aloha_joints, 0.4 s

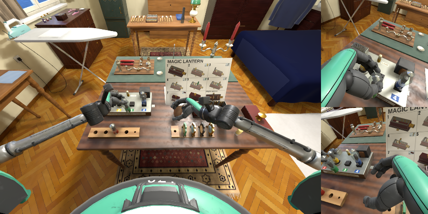R joints 15 59 -43 126 37 -32 78, 404 -66 206, 1 74 -67, 100 -2 -1, 52, tips 15 13 124, 24 80 125, 6 80 125, -10 40 66, -21 39 60. L joints 21 61 -49 121 2 -54 129, 495 193 189, 48 -52 -70, -73 -68 0, 20, tips 15 -30 124, 23 -63 126, 7 -66 125, -10 -41 57, -22 -41 52. Torso joints 369. Base. Head 0 50. Camera 88 0 641, 62 0 -78, 0 -100 0
[0.371, 1.063, -0.851, 2.109, 0.036, -0.935, 2.255, 0.21, 0.015, -0.030, 0.124, 0.023, -0.063, 0.126, 0.007, -0.066, 0.125, -0.010, -0.041, 0.057, -0.022, -0.041, 0.052, 0.257, 1.031, -0.746, 2.202, 0.641, -0.567, 1.364, 0.54, 0.015, 0.013, 0.124, 0.024, 0.080, 0.125, 0.006, 0.080, 0.125, -0.010, 0.040, 0.066, -0.021, 0.039, 0.060, 0.369, 0.000, 0.000, 0.000, -0.001, 0.872]

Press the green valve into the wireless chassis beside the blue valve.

[0.600, 0.932, -0.902, 1.825, 0.288, -0.764, 1.961, 0.06, 0.017, -0.049, 0.118, 0.022, -0.054, 0.123, 0.006, -0.056, 0.121, -0.010, -0.042, 0.056, -0.022, -0.042, 0.051, 0.256, 1.030, -0.747, 2.201, 0.639, -0.566, 1.364, 0.54, 0.015, 0.013, 0.124, 0.024, 0.080, 0.125, 0.006, 0.080, 0.125, -0.010, 0.040, 0.066, -0.021, 0.040, 0.059, 0.369, 0.000, 0.000, 0.000, -0.001, 0.871]
